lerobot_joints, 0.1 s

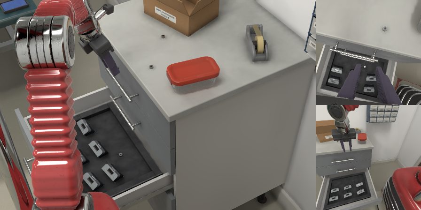R joints -69 23 98 -19 51 68, 298 544 469, 30 8 -95, 22 -98 -1, 36. Camera 25 -637 1506, 24 66 -71, 93 -37 -3
{"j1.pos": -69.4, "j2.pos": 22.8, "j3.pos": 97.5, "j4.pos": -19.1, "j5.pos": 50.5, "j6.pos": 68.1, "grip.pos": 28}

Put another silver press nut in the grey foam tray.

{"j1.pos": -64.3, "j2.pos": 24.3, "j3.pos": 93.7, "j4.pos": -17.6, "j5.pos": 51.1, "j6.pos": 59.6, "grip.pos": 28}
